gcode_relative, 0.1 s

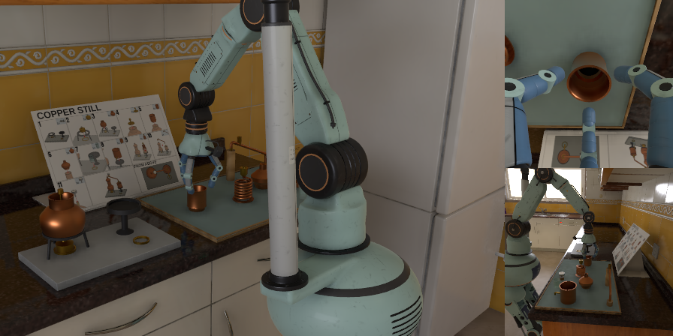R 443 -8 82, 0 0 -100, 50 86 0, 65, tips 0 -40 146, 35 20 147, -35 20 146. Base. Camera -725 958 630, 67 -68 -31, -70 -71 3

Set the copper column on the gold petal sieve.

G91 G1 X0.1 Y0.1 Z-5.4 A0.0 B0.0 C0.0 S56.3
M100 (thumb) 0.0 1.2 0.0
M100 (index) -0.9 -0.5 0.0
M100 (middle) 0.9 -0.5 0.0
